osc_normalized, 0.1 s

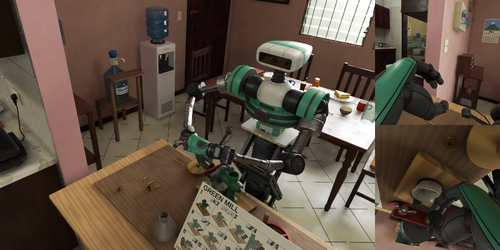R 399 -84 139, 17 98 5, -17 8 -98, 24, tips 15 27 124, 23 65 125, 6 66 125, -10 41 57, -22 41 53. L 516 -137 322, -28 -81 -52, -65 56 -52, 30, tips 15 -24 125, 23 -69 126, 6 -70 126, -10 -40 66, -21 -39 60. Base. Camera 1264 553 1026, -62 -58 -52, -70 71 4

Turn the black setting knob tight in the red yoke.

[0.000, 0.000, 0.000, 0.027, 0.137, 0.011, 0.81, -0.006, -0.074, 0.040, 0.004, 0.034, 0.014, 0.002, 0.036, 0.017, 0.000, 0.000, 0.000, 0.000, 0.000, 0.000, 0.000, 0.000, 0.000, 0.000, 0.000, 0.000, 0.38, 0.000, 0.000, 0.000, 0.000, 0.000, 0.000, 0.000, 0.000, 0.000, 0.000, 0.000, 0.000, 0.000, 0.000, 0.000, 0.000, 0.000, 0.000]
